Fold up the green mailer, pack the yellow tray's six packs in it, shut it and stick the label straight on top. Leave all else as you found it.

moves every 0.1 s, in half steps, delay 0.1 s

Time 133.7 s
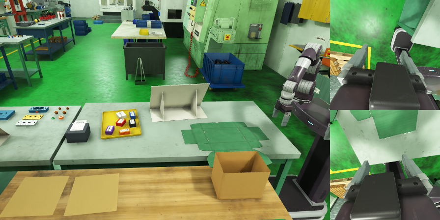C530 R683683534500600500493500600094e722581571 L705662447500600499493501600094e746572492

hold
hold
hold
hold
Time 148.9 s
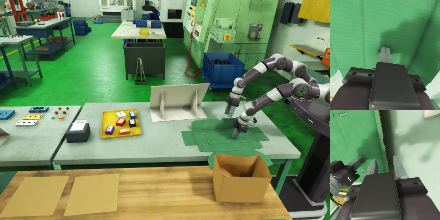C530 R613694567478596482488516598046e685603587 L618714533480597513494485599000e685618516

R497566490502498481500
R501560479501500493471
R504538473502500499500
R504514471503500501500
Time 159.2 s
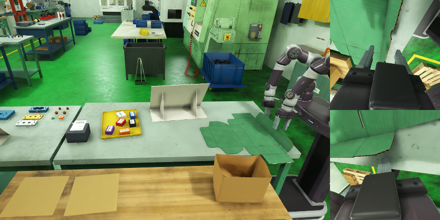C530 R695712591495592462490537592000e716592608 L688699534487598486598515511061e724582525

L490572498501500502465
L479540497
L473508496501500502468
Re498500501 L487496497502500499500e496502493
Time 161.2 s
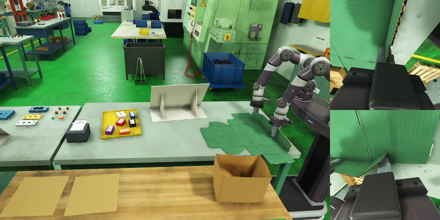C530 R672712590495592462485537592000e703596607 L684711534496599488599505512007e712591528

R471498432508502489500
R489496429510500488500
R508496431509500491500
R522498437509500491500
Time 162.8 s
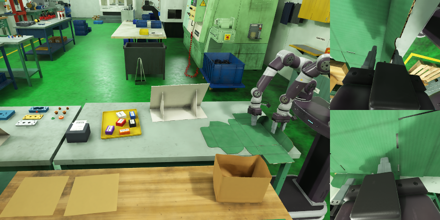C530 R659712566505598479489521597000e694597586 L686702534494599487599507510046e719584526

R419492543513500509500 L473450500503472501500
R422494555513502509500 L446482500505446502503
R432496565513502507500 L433500500509424504500
R441496574513500507500 L433506500510414506516
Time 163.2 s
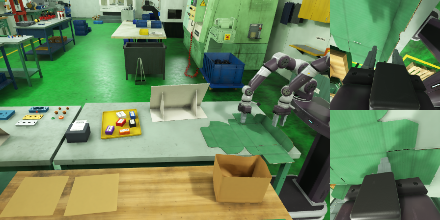C530 R642711574500599488489512599000e688601589 L681691534496599489595508530049e722580522

R453498580513500509500 L440516501511408508500
R459500579513500509500 L445528501511408508515
R470506566510500506500 L451542500511408508500
R481510547507500505500 L457550499511408508514
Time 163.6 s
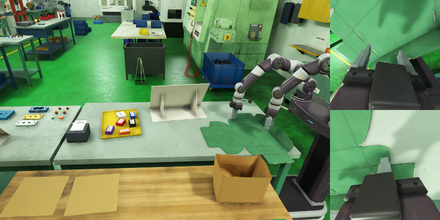C530 R631711590495600496488504599000e684605595 L668695534497600494558507581080e713585521

R492508524 L464556500511410508500
L469554500511420508500
L476544501507450505500
L484530499
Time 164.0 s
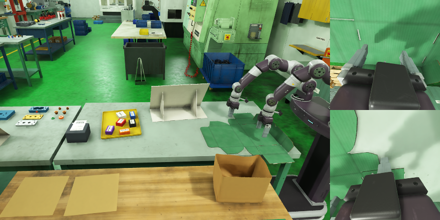C530 R628713597493600499488501599000e683607598 L659706534494600499498501600094e704594522

L493516499
L500504500501500502500
hold
L502498499
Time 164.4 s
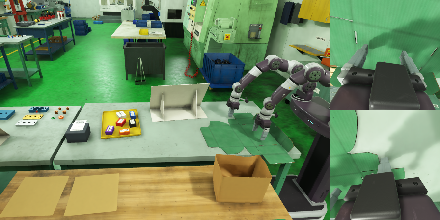C530 R628713596493600499488500599000e683607598 L657710534493600499489500599094e701597522

hold
hold
R507504501500502500500 L502514495
R511510504 L503530492
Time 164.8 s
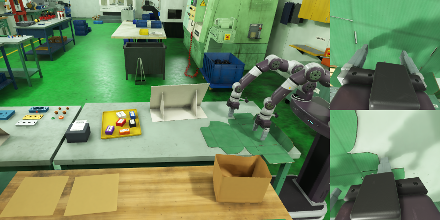C530 R628713596493600499488500599000e683607598 L657710534493600500489500599094e701597522

R509514500 L502532495
R504514496 L501522497
R503512492 L502518499
R500508491
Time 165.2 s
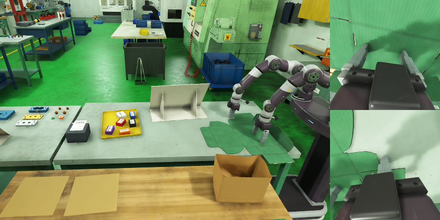C530 R630716596493600499489500599000e683608598 L657714533493600499489500599094e699600522

R498504487
R500504482
hold
hold
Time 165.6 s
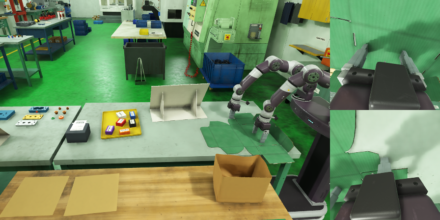C530 R630716595493600500489500599000e682609596 L657714533493600499489500599094e699601522

R501500493
R499496494
R500486496494502501500
R499476494486500503500
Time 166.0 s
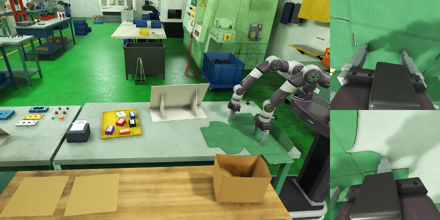C530 R630716594493600499489500599000e682609596 L657714533494600499489500599094e699601522

R500470491476498505500
R501468488469496509500
R501468484463496512500
R502466477463494512500
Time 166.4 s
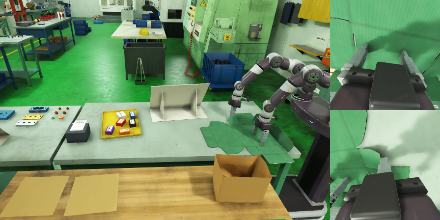C530 R630710592489597480487518598000e685605600 L657714533494600499489500599094e699601522

R502466468472496507500
R504468460486498503500
R506474450 L502518499501502502500
R506486441499498498500
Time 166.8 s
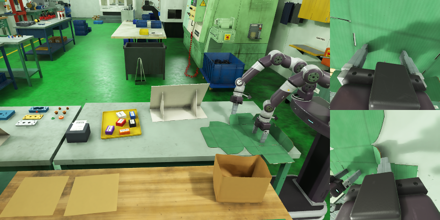C530 R630702587484592465484533593000e688601604 L657714533493600499489500599094e699601522

R505496437
R503502438
R504510440
R504518445502500499500
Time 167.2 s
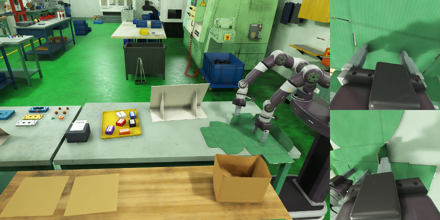C530 R632702574485592465484533593000e689599597 L657714533493600499489500599094e699601522

R505526451511502499500
R505532457521504501500
R505534466530506503500
R503534474536508504500
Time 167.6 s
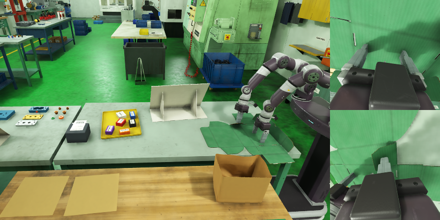C530 R633708564485596475485523596000e688601589 L657714533493600499489500599094e699600522

R501530484533506504500
R502522490526504503500
R516498492515504499500
R537478493509502496500
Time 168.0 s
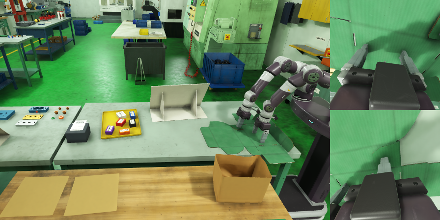C530 R634713561482598496489502599000e688604578 L657714533493600499489500599094e699600522

R557476494503500492500
R568484497502500490500
R548494498
hold
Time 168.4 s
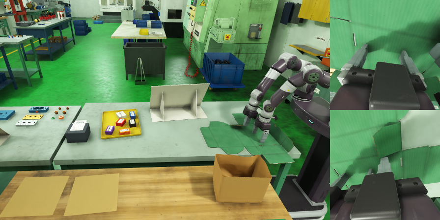C530 R646709560487599499489500599000e693598577 L657714533493600499489500599094e699601522

hold
R498500501499500498500
hold
hold
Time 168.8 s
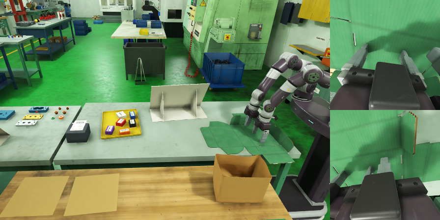C530 R646709560487599499490500599000e694597576 L657714533493600499489500599094e699600522

hold
hold
hold
R498502501
hold
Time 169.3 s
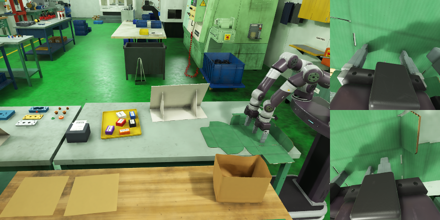C530 R646709560488599499489500599000e694597577 L657714533493600499489500599094e699601522

hold
hold
L504488489501502502476
R502496499500498500500 L505460479501500502500
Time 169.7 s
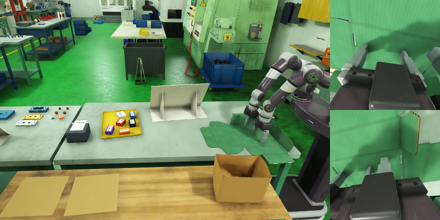C530 R646709560488599499489500599000e694598577 L657714533493600499489500599094e699601522

R521476498503486501500 L509444473501500502500
R544456498506470499514 L521442467500500500490
R555448499513444498507 L533438454
R557452498516422496515 L544434445500500500477
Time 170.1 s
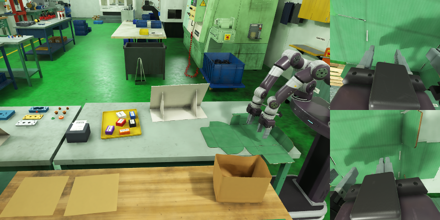C530 R651704560488599500475497597013e698593577 L660704527493600499489500599059e704593518

R559458497518412496500 L556438438507500501500
R563464496518412496523 L570450438514502502479
R568472497519412497500 L584466449517502503500
R572478500519410497516e542466495 L596480463519502502486
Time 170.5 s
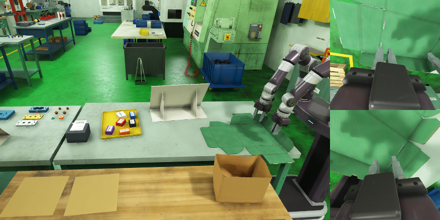C530 R664695560488599505423488563037e708584577 L672692514491599507490492599015e718581509

R572486502518410496500 L605492477521502501500
R566494503518416496500 L600500486519502502500
R544500503512448496500 L564502495512500501500
R517500503504480498500 L526500498
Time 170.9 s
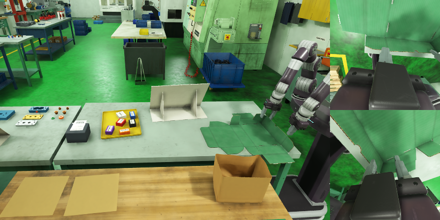C530 R677693560485598510401485505054e717578576 L692691510489597520491479597000e733575502

R505502502499496498507 L511504499501500497500e506504499
R526504503502486499500e503502501 L533520495508502498500e513514491
R551510504506476499500e508494494 L560538490516502501500e521528483
R546538502505480502500 L547564486521502503500
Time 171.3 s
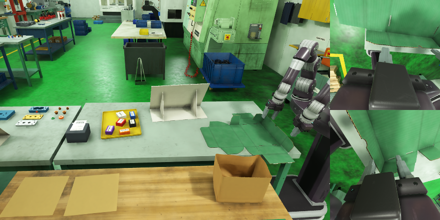C530 R681694561485598510401486495061e719578576 L698694509489596525492474596000e737577501

R521572501502492504500 L516584483520500504500
R498590501 L496578487513500503500
R488586499498502501465 L491556491
R479552499e477550494 L496528496e469520487
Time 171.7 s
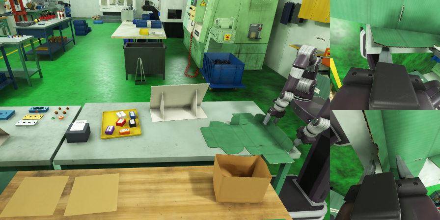C530 R685709561483598511402485488060e715585570 L701709506488592537493462592000e732590495

R475514499498500501460e486520503 L502508499e478504491
R484494499499500498475e490500503 L503500501e495500498
R501496502500500496500 L501498502500500500500e505502502
R501496502501500488500e496498497 Le503502501
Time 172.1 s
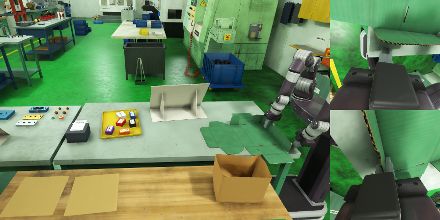C530 R681712560484598510402486489007e711591569 L701711506487592536493463592000e728592493

R499498503502500481500
R498500501
R500500500
hold
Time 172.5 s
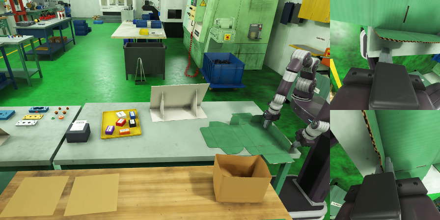C530 R681712561493599511401494489007e708591569 L701711506488592537493462592000e729593493

hold
hold
hold
R504498503 L502500504
hold
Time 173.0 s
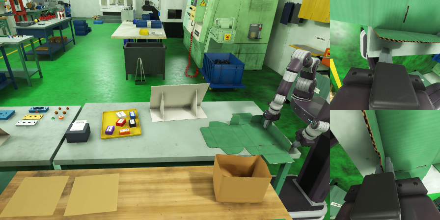C530 R681712560493599511401494489007e708591569 L701711506488592537493462592000e729593493

L501498502
hold
hold
Re501500502 L478500491e475500490
L453500483e458504483
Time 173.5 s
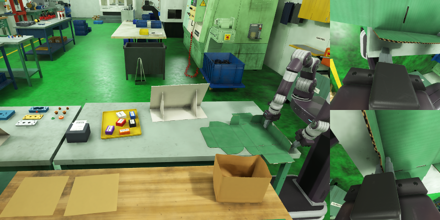C530 R682712561493599511401494489007e708591569 L701711506488592537493462592000e729593493

R501500502501500497500 L439502477500502504500e461508484
L436500478499502507500e471510487
L431498492
R503498501 L429498511500500500500
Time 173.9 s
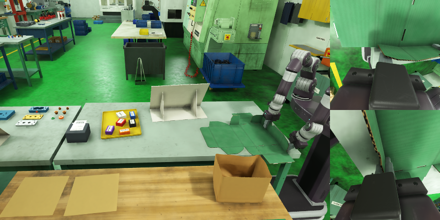C530 R681712561494599511401495489007e708591569 L688712501486592537494462592000e721594490

L435498530499498494500
L443498546496498488500
L459496561494500487500
R503498501500498500500 L476496568492500488500
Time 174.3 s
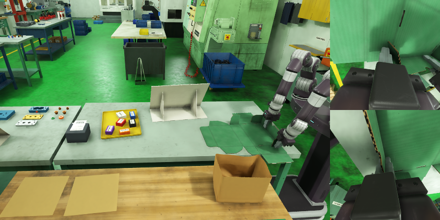C530 R681712561494599511401495490007e708591569 L674712508492593535492464593000e710596493

L496496569492500488500
L512498564493500490500
L523498555492500493500
L532498547493500495500
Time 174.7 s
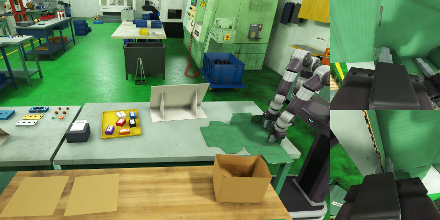C530 R682712561494599511401495489007e708590569 L674712522500596529489471595000e705595504

L535498534
L531498522499500498500
L521498512
R500498500500500500529 L509500504
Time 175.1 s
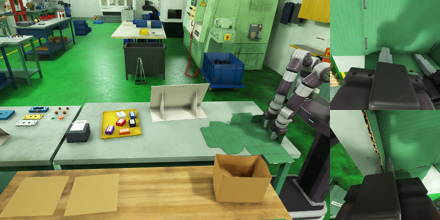C530 R682712561494599511401495488007e708591569 L679712528502597526489475596000e707593510

R503494501499502503500 L475498490500500500500
R507484501500502504538 L439498477496500502500
R514452502 L418496470493500504500
R517418503 L413496470489500505500
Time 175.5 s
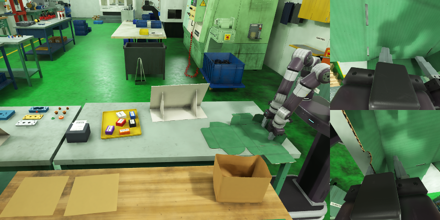C530 R683710561492599511401493488046e709589570 L672711525501597524489476596000e705594509

R514406502 L417494463487500506500
R503418501500506500500 L421492454486500507500
R474450497496528500500 L426492441487500506500
R449482492492554502503 L434494430487500504500
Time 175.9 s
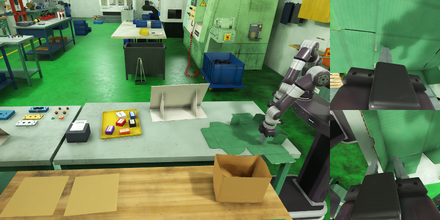C530 R684692561491599511401492492046e720578576 L655710517498599516489484598000e698597507

R433500487490574503500 L445496422487498504500
R433506487488586504515 L456498417485498505500
R440516487487592504500 L467498411486500507500
R445526489487594506516 L474502412486500507500
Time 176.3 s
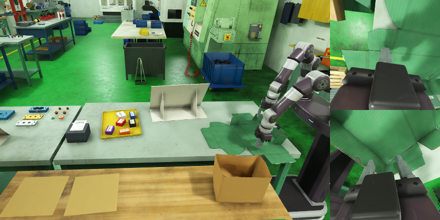C530 R670693558495600507411492546065e713581576 L644710500496600507489493599000e694601501

R453540492487592506500 L482508428488500504500
R460550491487592504514 L491512451490500503500
R462556492487588504500 L496506475
R468554494487580506500 L500500491
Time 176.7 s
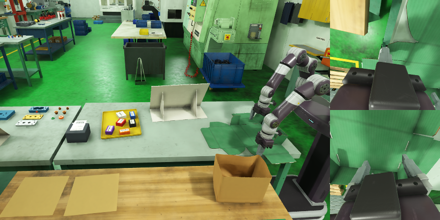C530 R660702556495600502460497591094e703589574 L641712487493600500489499599000e692604495

R476544496492550506500
R485530496
R493514499
hold
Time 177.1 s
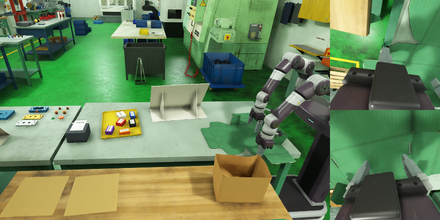C530 R655711555493600499489500599094e697596573 L641712486493600499489500599000e692604494

R503498501500500500500
R503498501
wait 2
R504514500500498500500 L512504496500498500500
R506530499 L520510495500494500500
